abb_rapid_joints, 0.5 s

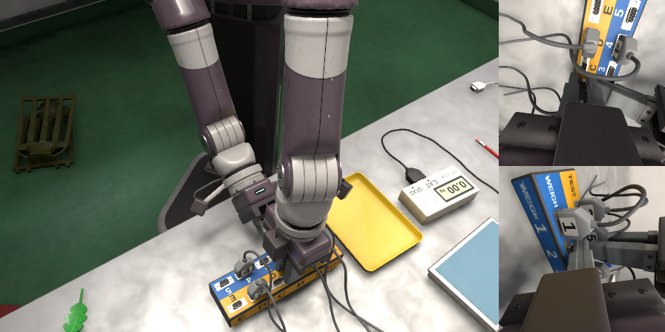R joints -52 86 29 35 1 -31 -90, 460 322 849, 54 69 -48, 30 38 88, 0. L joints 21 57 33 65 7 23 -65, 486 341 863, 6 -3 -100, -62 -79 -2, 14. Torso joints 840. Camera 800 400 1486, -60 -24 -76, -36 93 -1
T_ROB_R: MoveAbsJ [-52.1,86.3,28.9,34.9,0.9,-31.3,-90.4], vmax, fine, tool0;
T_ROB_R: g_MoveTo 0.0;
T_ROB_L: MoveAbsJ [20.9,57.1,32.7,64.7,6.8,22.6,-65.3], vmax, fine, tool0;
T_ROB_L: g_MoveTo 13.7;
Set_torso [840.4];

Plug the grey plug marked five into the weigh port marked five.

T_ROB_R: MoveAbsJ [-52.0,89.5,26.3,32.8,0.4,-28.6,-89.9], vmax, fine, tool0;
T_ROB_L: MoveAbsJ [19.4,56.7,30.4,65.1,0.1,27.3,-58.0], vmax, fine, tool0;
T_ROB_L: g_MoveTo 0.0;
